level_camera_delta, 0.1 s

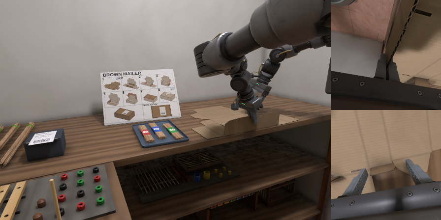R 464 285 1144, -40 91 10, -37 -26 89, 87. L 391 313 909, 40 90 16, -37 0 93, 3. Base. Camera 362, -1 26 96, 100 4 0

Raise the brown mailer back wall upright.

R502533501500500500500 L499513500499500500498 B500500500
